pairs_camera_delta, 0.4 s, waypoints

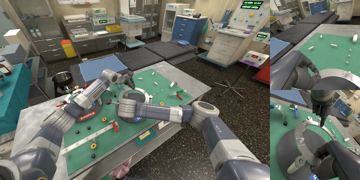R -24 127 630, -5 68 74, 27 -70 66, 0, tips 14 42 123, 23 54 124, 5 48 120, -10 43 56, -22 42 51. L -10 -20 736, 44 66 61, -16 72 -67, 0, tips 17 -40 124, 17 -56 126, 7 -45 63, -10 -43 56, -22 -42 51. Base. Camera 605, 0 -73 -68

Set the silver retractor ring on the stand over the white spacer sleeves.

R: position x=+0 y=+6 z=+6 rotation rx=+0.0 ry=+0.0 rz=-0.2 thumb thumb_x=+0 thumb_y=+0 thumb_z=-1 index index_x=+0 index_y=-1 index_z=-1 middle middle_x=+0 middle_y=+0 middle_z=+0 ring ring_x=+0 ring_y=+0 ring_z=+0 little little_x=+0 little_y=+0 little_z=+0 | L: position x=-1 y=+6 z=+5 rotation rx=-0.1 ry=+0.2 rz=+0.1 thumb thumb_x=+0 thumb_y=-1 thumb_z=+0 index index_x=+0 index_y=+2 index_z=-1 middle middle_x=+0 middle_y=+0 middle_z=+0 ring ring_x=+0 ring_y=+1 ring_z=+1 little little_x=+1 little_y=+1 little_z=+1 | base forward=+0 left=+0 turn_left=+0.0
